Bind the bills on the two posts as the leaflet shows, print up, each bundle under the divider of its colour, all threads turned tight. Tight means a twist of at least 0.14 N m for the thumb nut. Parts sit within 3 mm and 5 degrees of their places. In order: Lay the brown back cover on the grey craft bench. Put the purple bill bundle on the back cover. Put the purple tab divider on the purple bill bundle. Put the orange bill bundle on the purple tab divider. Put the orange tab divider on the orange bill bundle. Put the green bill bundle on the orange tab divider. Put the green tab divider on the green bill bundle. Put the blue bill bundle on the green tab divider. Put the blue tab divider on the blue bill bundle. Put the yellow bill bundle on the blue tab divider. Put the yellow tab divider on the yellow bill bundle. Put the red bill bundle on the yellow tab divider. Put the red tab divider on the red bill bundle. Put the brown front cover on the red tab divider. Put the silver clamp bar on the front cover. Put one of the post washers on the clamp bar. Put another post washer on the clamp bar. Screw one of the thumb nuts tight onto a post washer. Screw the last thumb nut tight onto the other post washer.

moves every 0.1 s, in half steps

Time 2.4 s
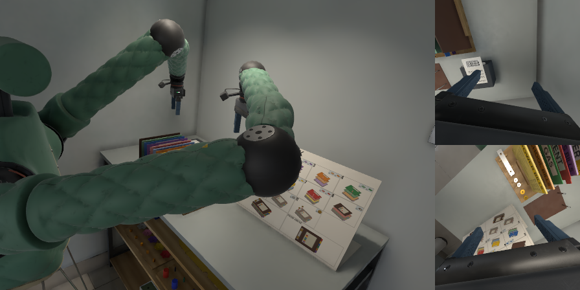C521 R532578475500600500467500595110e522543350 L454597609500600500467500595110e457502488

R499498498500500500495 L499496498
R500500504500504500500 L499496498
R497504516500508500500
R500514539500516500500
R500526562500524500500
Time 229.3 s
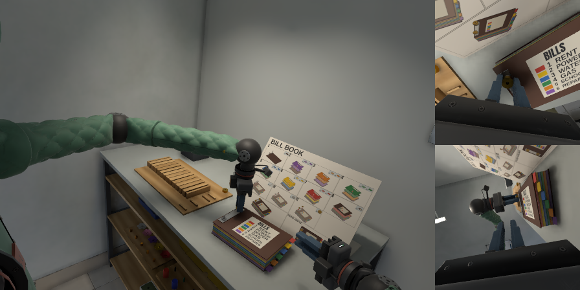C521 R567617396448507585505600495014e580585226 L534637452500600500493500400022e413585490

L497498499500600500500
L498498501500582500500
L498498501499562498500
L496498501499554498500
L496498501500552500500
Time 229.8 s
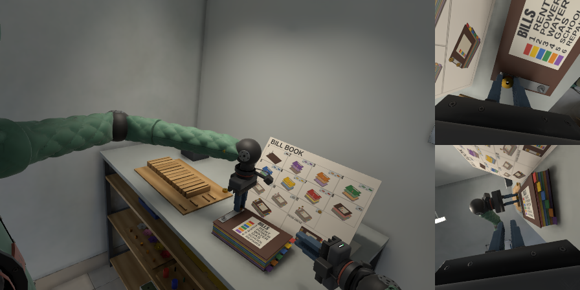C521 R567617396448507585505600495014e580585227 L534637452500600499433500426022e413583490

L498498501500550500500
L497498499500550500500
L497498499502552499500
L498498501502552499500
L498498501499552498500
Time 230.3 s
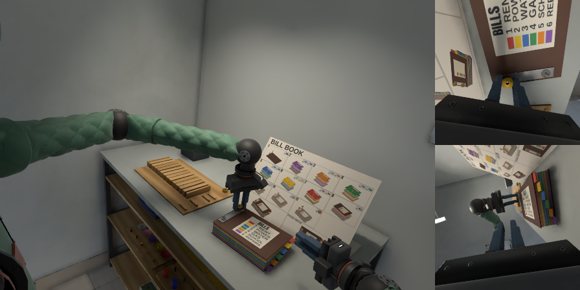C521 R567617396448507585505600495014e580585227 L534637452500600500407500464022e413582490

L498498501499550498500
L496498501500550500500
L498498501500550500500
L498498501500550500500
L498498501502552499500
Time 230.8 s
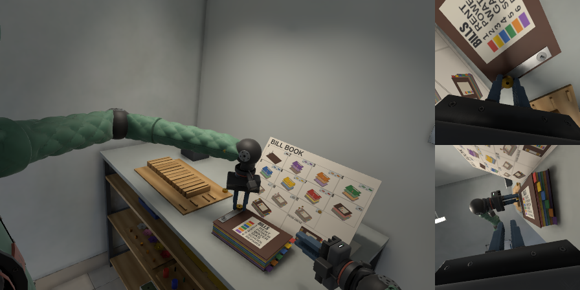C521 R567617396448507585505600495014e580585227 L534637452500600499401500511022e413581490

L498498501499550498500
L498498501499550498500
L496498501502550499500
L498498501502548499500e507496497
L498498501500538500500
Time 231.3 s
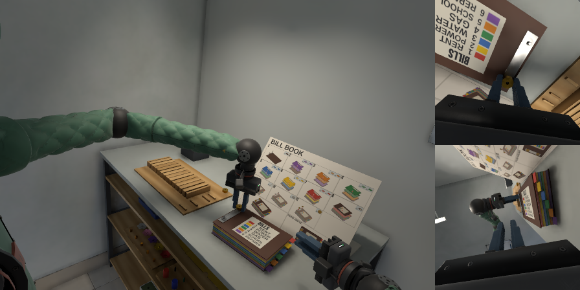C521 R567617396448507585505600495014e580584227 L534637452500600500415500553022e413580491

L497496499500492500500
hold
hold
hold
hold
L497498499500504500500
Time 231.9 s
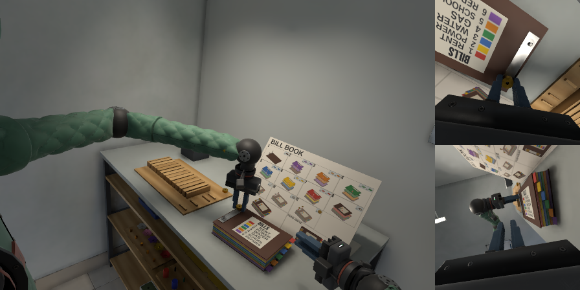C521 R567617396448507585505600495014e580584227 L534637452500600500412500548022e413579491

L497498499500508500500
L497498499500512500500
L497498499500512500500
L496496501500508500500
hold
